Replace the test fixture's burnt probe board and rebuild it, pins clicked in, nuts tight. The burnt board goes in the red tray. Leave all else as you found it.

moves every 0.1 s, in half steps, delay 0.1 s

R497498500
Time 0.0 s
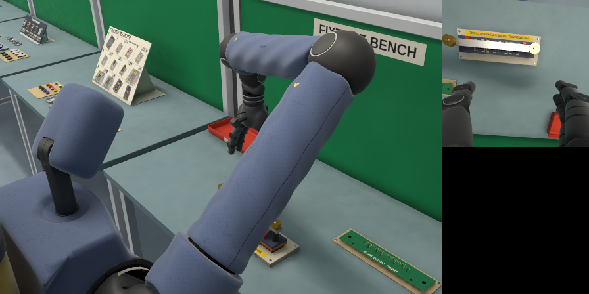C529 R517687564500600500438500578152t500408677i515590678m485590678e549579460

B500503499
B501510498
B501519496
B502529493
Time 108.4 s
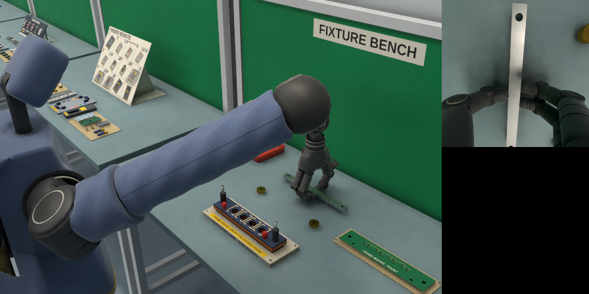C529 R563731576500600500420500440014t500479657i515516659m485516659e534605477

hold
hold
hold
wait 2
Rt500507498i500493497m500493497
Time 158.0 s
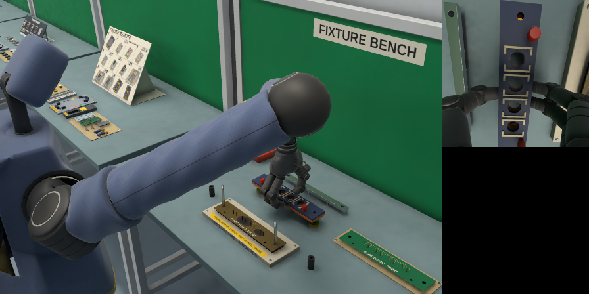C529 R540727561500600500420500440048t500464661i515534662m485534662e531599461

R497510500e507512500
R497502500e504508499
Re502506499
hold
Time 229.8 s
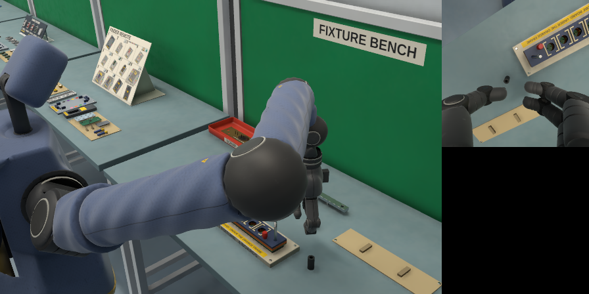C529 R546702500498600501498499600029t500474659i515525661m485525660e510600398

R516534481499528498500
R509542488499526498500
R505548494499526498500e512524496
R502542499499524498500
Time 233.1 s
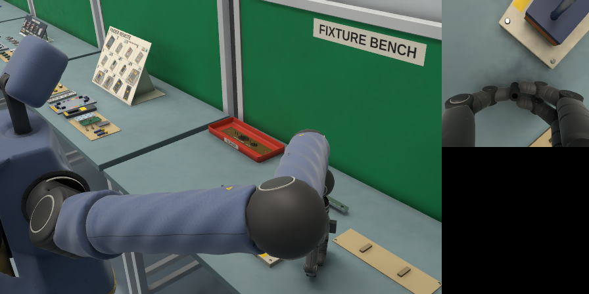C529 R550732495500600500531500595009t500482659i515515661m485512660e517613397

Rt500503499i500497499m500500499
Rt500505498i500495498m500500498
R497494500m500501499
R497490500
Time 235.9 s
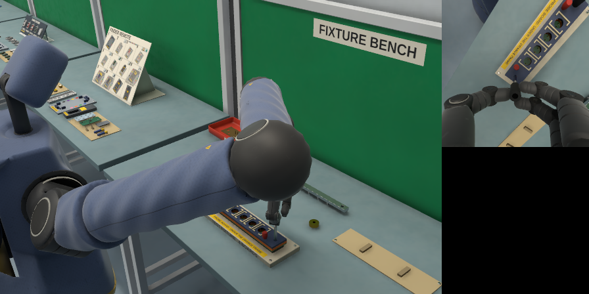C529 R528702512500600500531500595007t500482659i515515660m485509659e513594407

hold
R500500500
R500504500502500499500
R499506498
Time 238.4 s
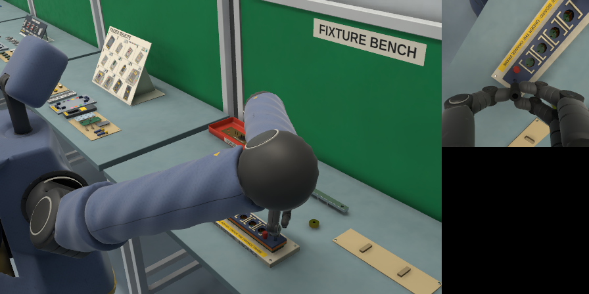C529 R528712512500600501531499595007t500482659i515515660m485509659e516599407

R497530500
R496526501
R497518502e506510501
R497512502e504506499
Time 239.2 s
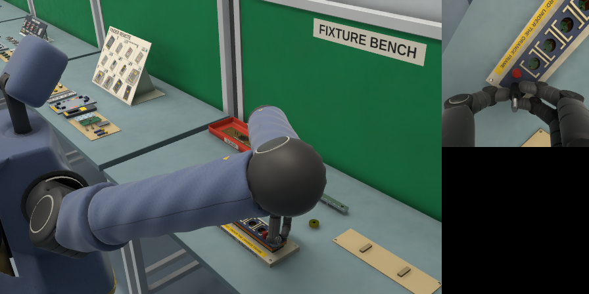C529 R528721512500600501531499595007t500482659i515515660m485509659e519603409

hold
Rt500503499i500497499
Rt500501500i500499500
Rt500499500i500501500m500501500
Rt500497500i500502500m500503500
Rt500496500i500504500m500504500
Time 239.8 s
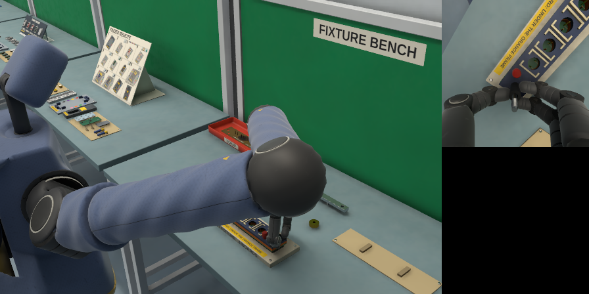C529 R528721512500600501531499595010t500481659i515516660m485510659e519603409

Rt500495500i500505500m500505500
Rt500490501i500511500m500515501
Rt500493500m500514501
Rm500511501
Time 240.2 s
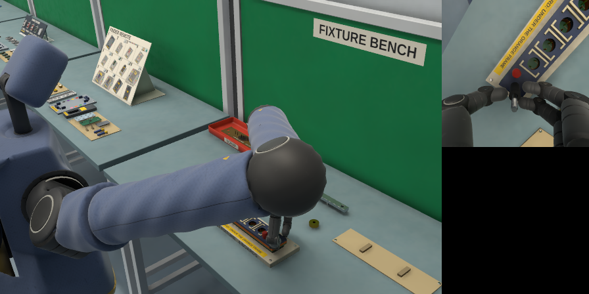C529 R528721512500600501531499595026t500473659i515524660m485519659e519603409

hold
hold
Rm500501500
R497496500
R497486500
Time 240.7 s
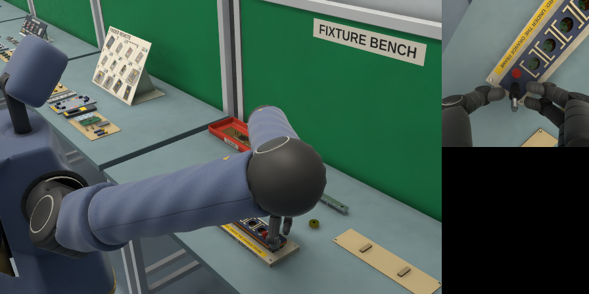C529 R528721512500600501531499595034t500471659i515528661m485527660e519603409

R496472501
R497450502
R497434502e479476488
R498428501500492500500e476470491
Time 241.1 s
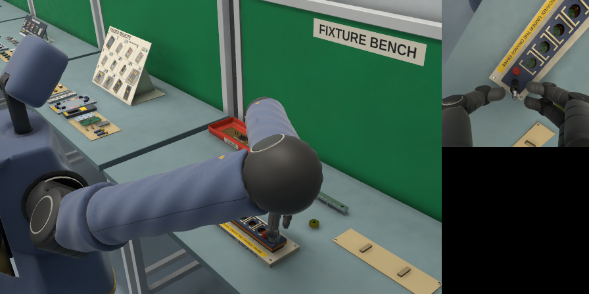C529 R528714512500600501531499595034t500471659i515528661m485527660e517601407

R500432503500484500500e478472494
R503442508500472500500
R506454515497460500500
R513466523497454500500
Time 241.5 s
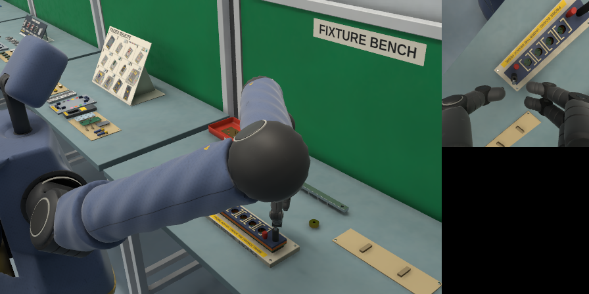C529 R529700513500600501511499599034t500471659i515528660m485527660e512593408

R517474532500450500500
R523486540500448500500e507482540
R530494550499446498500e513480553
R539502565499444498500e520482570
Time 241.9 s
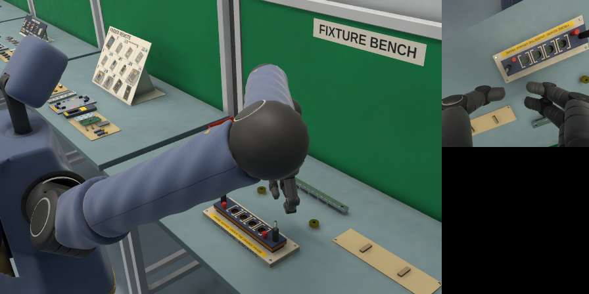C529 R535696522500600500473500596034t500471659i515528660m485527660e513588417

R550506580500442500500e526486583
R558506589502440499500e526488593
R557508592502440499500e524492597
R557508592500440497500e520494600
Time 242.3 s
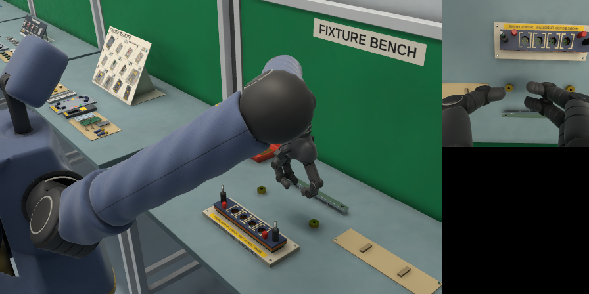C529 R547698540499600500434499575034t500471659i515528660m485527660e518584438

R559506591500438497500e516494601
R555506586502438499500e516502594
R549506578502438499500e525524576
R539510561502438496500e524528562
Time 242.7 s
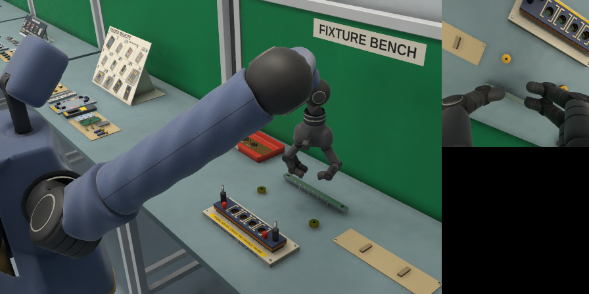C529 R560701558499600499407499538034t500471659i515528660m485527660e522584459

R529514548502440496500e513514553
R522518539502442499500e516522541
R517524532502442499500e524536532
R515534524502444499500
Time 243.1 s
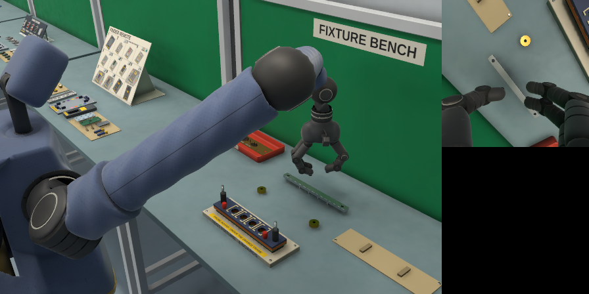C529 R565704567499600500400499499034t500471659i515528660m485527660e524587467

R510542517502446499500e521536522
R504548512500450497500e527546512
R502554506499452498500e524542509
R500544503500456500500e518532507
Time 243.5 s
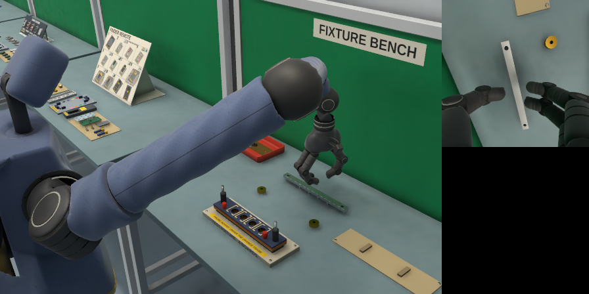C529 R567714570500600500408499461034t500471659i515528660m485527660e528594472

R497528502500460500500e520538497
R496512501502476499500e518532494
Re509516498
hold
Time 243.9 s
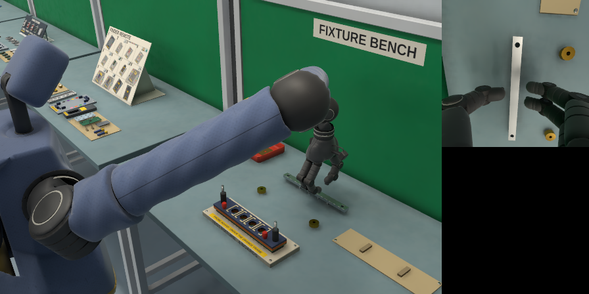C529 R568720570500600500420500440034t500471659i515528660m485527660e532600472

R496498501500500500500
hold
hold
R498506501
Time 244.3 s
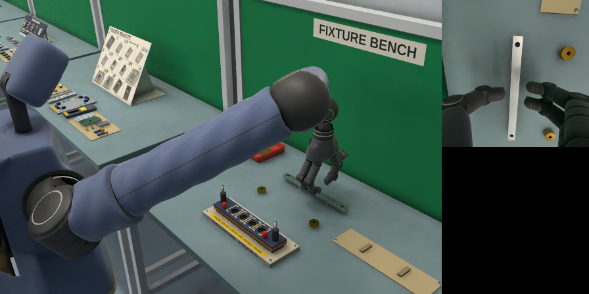C529 R567721570500600500420500440034t500471659i515528660m485527660e532601472

R500518503
R500532503
R498540501
R497536500
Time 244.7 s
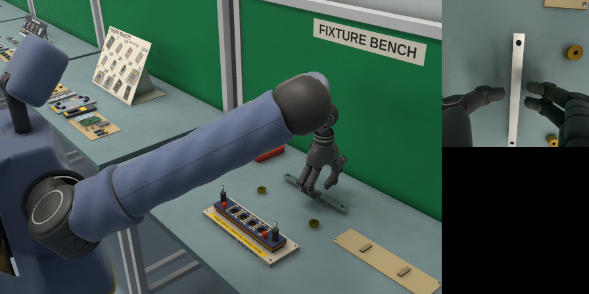C529 R568727571499600500420499440034t500471659i515528660m485527660e534604473

R496526501
hold
R498500501
hold
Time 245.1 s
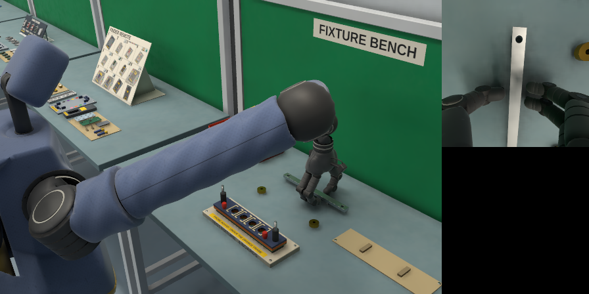C529 R568731571500600500420500440034t500471659i515528660m485527660e535607473

hold
Rt500509500i500491500m500492500
Rt500513500i500487500m500488500
Rm500489500
Rt500501498i500498498m500499499
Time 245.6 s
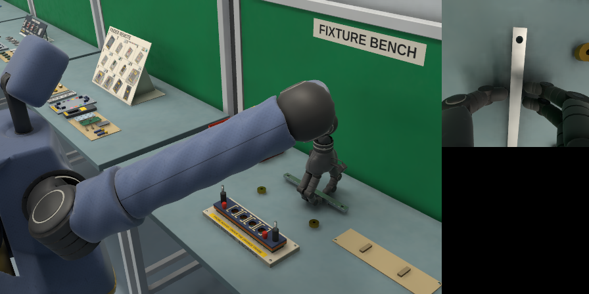C529 R568731571500600500420500440017t500480659i515519661m485519660e535607473

Rt500503496i500497497m500497497
Rt500508493i500494495m500494495
Ri500493496m500493496
R497492500t500510496i500491497m500491497
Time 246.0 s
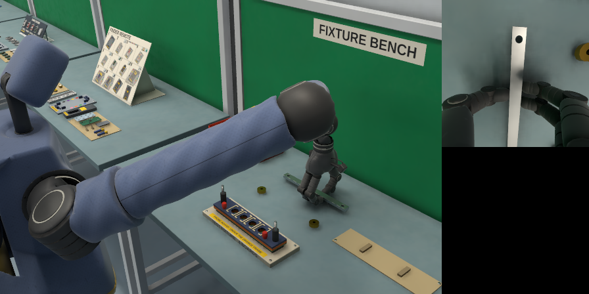C529 R568731571500600500420500440016t500481657i515519659m485519659e535607473

R497490500i500491497m500491497
R497488502
R497482502i500491496m500490496
R498474501m500490495
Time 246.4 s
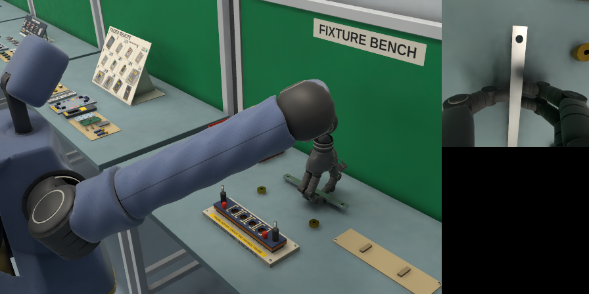C529 R568730571500600500420500440015t500481657i515518660m485518660e535606473

R496464498
R491460494
R482454489e489478486
R474446482e486472478
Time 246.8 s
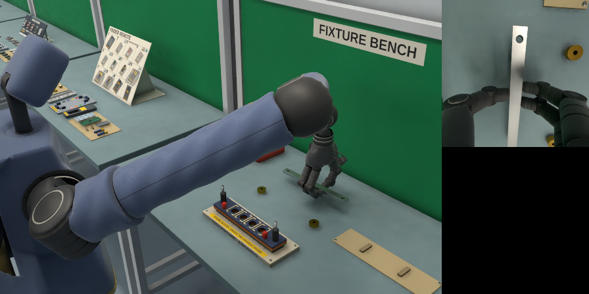C529 R567724570500600500420500440014t500481657i515518660m485518660e533603471

R469442479500500503500e485472471
R463446475
R459454473
R457460470500500503500
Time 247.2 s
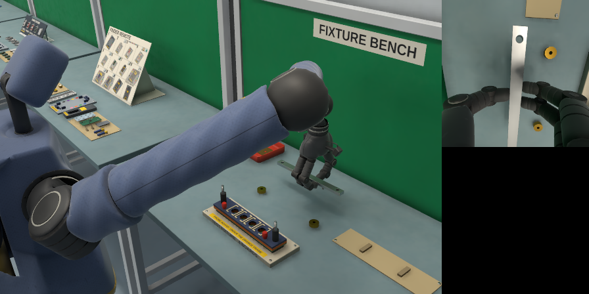C529 R561713566499600500420499440014t500481657i515518660m485518660e530596465

R453468468
R451474465500500503500
R447480463e491492459
R443486461498500504500e490494457
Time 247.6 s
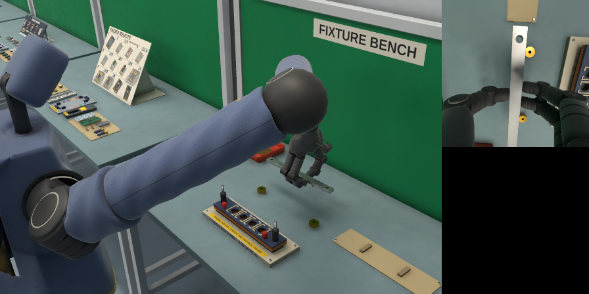C529 R550706557498600500420498440014t500481657i515518660m485518660e527593452

R435490454e491498449
R423496445500500503500e492504436
R415496437500500503500e488506428
R409498433499500506500e487510427
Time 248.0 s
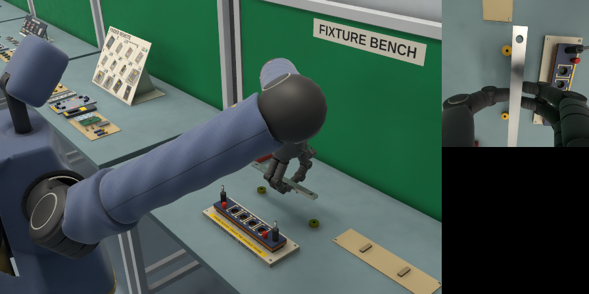C529 R538705548497600500420498440014t500481657i515518660m485518660e525592443

R412496436e485510431
R418496442e487510437
R432498453e491510452
R454498469498500504500e495508466
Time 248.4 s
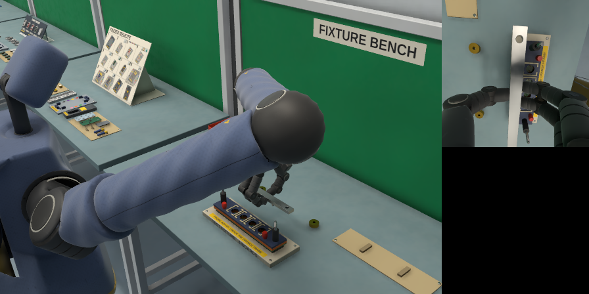C529 R518705533496600500420497440014t500481658i515518660m485518660e521593426

R476498485e498508481
R489498496e501506492
Re501504494
Rm500490494
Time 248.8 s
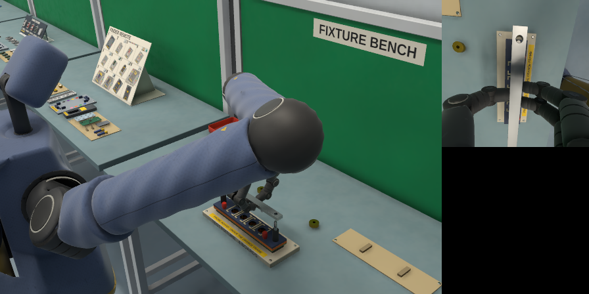C529 R513705530494600500420495441014t500481658i515518660m485518660e520593424

hold
R498498501501500502500
R497502502
R497504502503500500500
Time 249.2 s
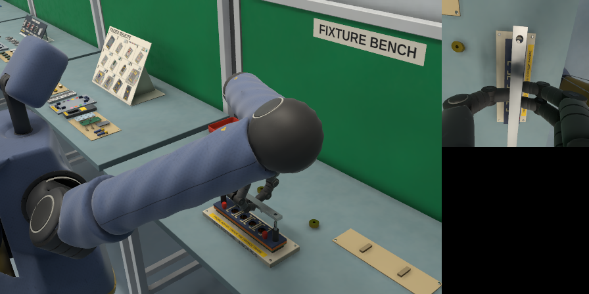C529 R513705530493600500420495441014t500481658i515518660m485518660e520594424

R497504500
R497506500
R497508500
R498508501
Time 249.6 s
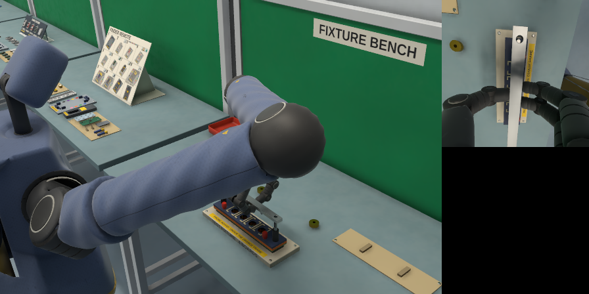C529 R513707530493600501420495440014t500481658i515518660m485518660e521595423

R498506501
R498506501
R497508500
R497508500
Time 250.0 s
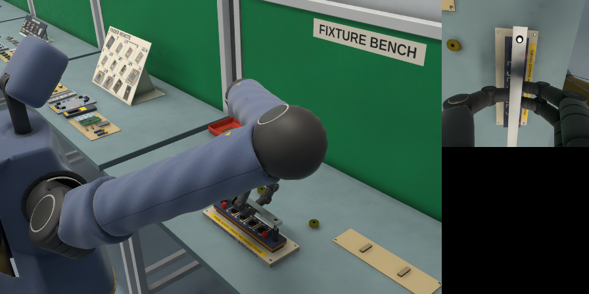C529 R513709530493600501420495440014t500481658i515518660m485518659e522596424

R497508502
R497508502
R498508501
R497494500
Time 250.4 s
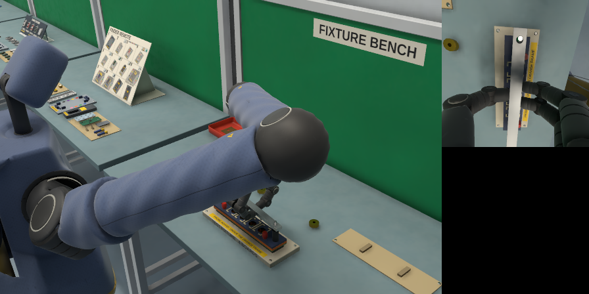C529 R513712530493600501420495440014t500481658i515518660m485517659e523598424

hold
hold
hold
hold
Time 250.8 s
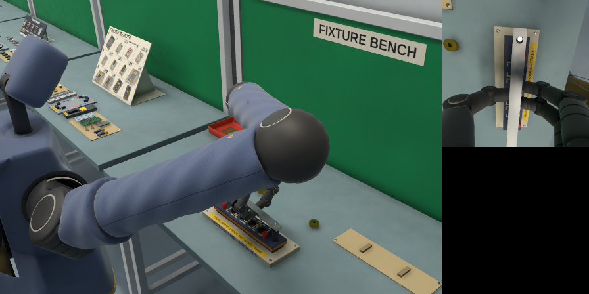C529 R513711530493600501420495440014t500481658i515518660m485517659e523598424

hold
R498494501
R498490501
R497482502
R496476501
